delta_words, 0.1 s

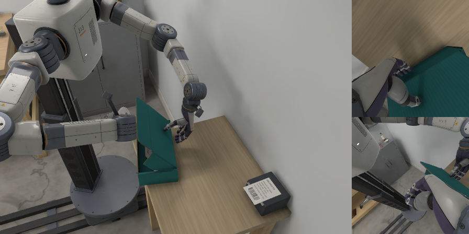R -251 709 711, -76 57 31, 51 22 83, 0, tips 15 44 124, 21 54 126, 4 50 125, -12 51 122, -28 52 110. L -18 890 799, -79 57 -23, -57 -82 -4, 75, tips 15 -1 124, 21 -91 126, 4 -91 125, -12 -92 122, -27 -91 109. Base. Camera 989, 0 70 71, 100 0 0

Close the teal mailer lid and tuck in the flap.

R right 10 up 10 away 6 tipaway 6 ccw 14 tipright 2t500503499i500498499m500499500 L right 0 tipaway 0 close 1t500498500i500500500m500500500r500500500l499498499 B500500500
